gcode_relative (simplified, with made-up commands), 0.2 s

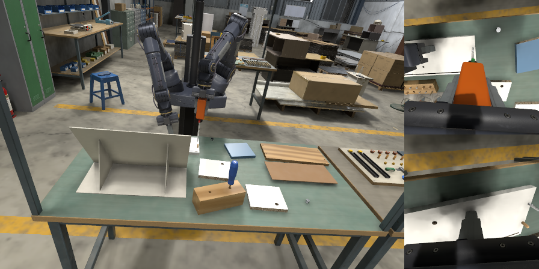R 483 -103 31, 20 28 -94, -2 96 28, 0. L 502 39 199, 20 -4 -98, 17 98 0, 42. Base. Camera 1588 -45 682, -87 8 -49, 3 99 11

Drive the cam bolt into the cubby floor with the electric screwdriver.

T1 G91 G1 X-0.4 Y0.0 Z0.3
T2 G91 G1 X-0.7 Y0.0 Z-6.4 A0.1 B0.0 C-0.1 S32.0
